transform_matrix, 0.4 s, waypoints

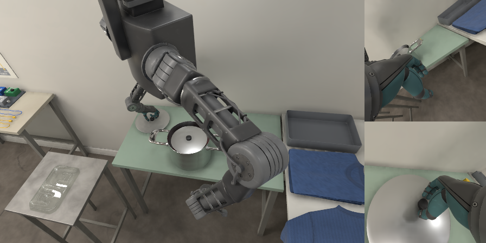R -46 -415 32, 1 0 -100, -100 5 -1, 41, tips 15 19 124, 24 75 125, 7 75 125, -10 40 66. L 36 391 217, 1 2 -100, 71 71 2, 47, tips 15 -16 124, 24 -78 125, 7 -78 125, -10 -41 66. Base. Camera 285 768 1171, -30 -64 -71, -85 52 -11
right matrix: -0.045 -0.999 0.006 -0.046 -0.999 0.045 -0.002 -0.415 0.002 -0.006 -1.000 0.032; gripper: 0.041; thumb: 0.015 0.019 0.124; index: 0.024 0.075 0.125; middle: 0.007 0.075 0.125; ring: -0.010 0.040 0.066
left matrix: -0.707 0.708 0.006 0.036 0.708 0.706 0.017 0.391 0.008 0.016 -1.000 0.217; gripper: 0.047; thumb: 0.015 -0.016 0.124; index: 0.024 -0.078 0.125; middle: 0.007 -0.078 0.125; ring: -0.010 -0.041 0.066
base: 0.000 0.000 0.000

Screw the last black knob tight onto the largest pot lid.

right matrix: 0.808 -0.589 0.002 -0.047 -0.589 -0.808 0.004 -0.416 0.000 -0.005 -1.000 0.032
left matrix: -0.707 0.708 0.006 0.036 0.708 0.706 0.017 0.392 0.008 0.016 -1.000 0.217; thumb: 0.015 -0.015 0.124; ring: -0.010 -0.041 0.065
